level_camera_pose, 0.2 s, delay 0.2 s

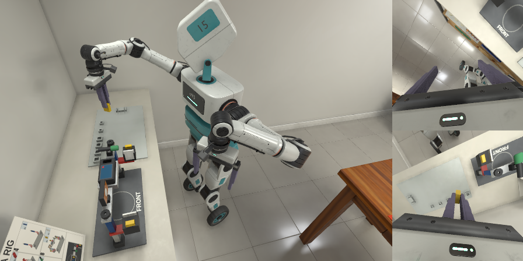R -427 618 866, 0 100 0, -27 0 -96, 15. L 89 640 456, 0 100 0, -88 0 48, 128. Base. Camera 989, 3 67 74, 100 -4 0
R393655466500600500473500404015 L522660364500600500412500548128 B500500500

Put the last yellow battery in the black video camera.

R393655466500600500473500404000 B509500545
